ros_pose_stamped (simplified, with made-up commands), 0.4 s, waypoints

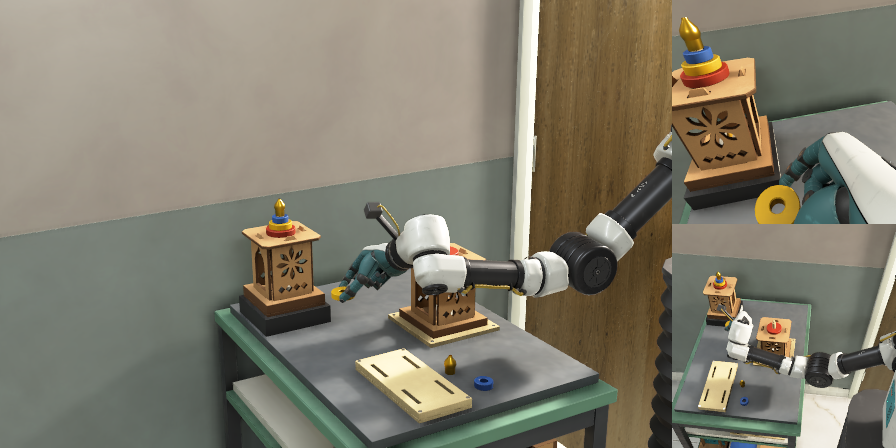R 665 -391 113, 63 -23 -74, -34 -94 0, 26, tips 15 18 124, 15 73 125, 6 45 63, -10 43 56, -22 42 51. Base. Camera 1238 1063 748, -34 -89 -31, -93 37 -2
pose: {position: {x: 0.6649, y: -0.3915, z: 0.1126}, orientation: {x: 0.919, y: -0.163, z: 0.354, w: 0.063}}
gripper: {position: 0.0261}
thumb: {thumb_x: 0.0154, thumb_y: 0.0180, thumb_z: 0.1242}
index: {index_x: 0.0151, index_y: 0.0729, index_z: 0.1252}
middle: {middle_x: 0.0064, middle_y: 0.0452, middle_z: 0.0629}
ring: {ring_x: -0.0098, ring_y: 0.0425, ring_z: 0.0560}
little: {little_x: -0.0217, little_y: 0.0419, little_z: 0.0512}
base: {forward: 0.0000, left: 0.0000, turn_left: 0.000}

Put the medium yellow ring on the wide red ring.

pose: {position: {x: 0.6610, y: -0.3717, z: 0.1438}, orientation: {x: 0.933, y: -0.010, z: 0.361, w: 0.006}}
gripper: {position: 0.0116}
thumb: {thumb_x: 0.0155, thumb_y: 0.0228, thumb_z: 0.1233}
index: {index_x: 0.0150, index_y: 0.0678, index_z: 0.1244}
middle: {middle_x: 0.0065, middle_y: 0.0445, middle_z: 0.0631}
ring: {ring_x: -0.0101, ring_y: 0.0420, ring_z: 0.0561}
little: {little_x: -0.0212, little_y: 0.0411, little_z: 0.0516}
base: {forward: 0.0001, left: 0.0002, turn_left: 0.000}
